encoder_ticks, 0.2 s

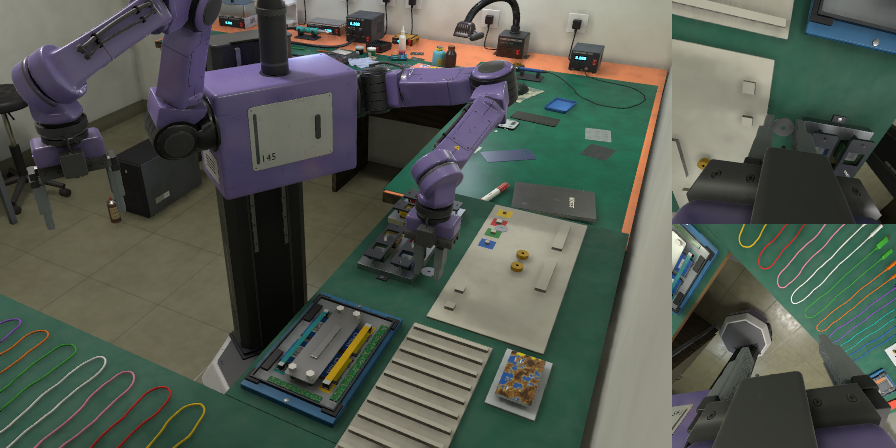R joints 165 -15 -51 105 49 -93 -27, 365 -459 1090, 0 0 -100, 0 -100 0, 94. L joints 106 37 70 102 -53 -93 34, 493 122 855, 1 0 -100, -83 -55 -1, 29. Torso joints 655. Base. Camera 1260 -489 1563, -75 40 -53, 47 88 -1
3925,1882,1466,3241,2606,991,1746,94,3252,2470,2850,3213,1450,995,2429,29,655,0,0,2048

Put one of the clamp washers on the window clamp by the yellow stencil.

3926,1881,1466,3241,2606,991,1746,94,3307,2531,2839,3396,1458,995,2542,23,655,0,0,2048
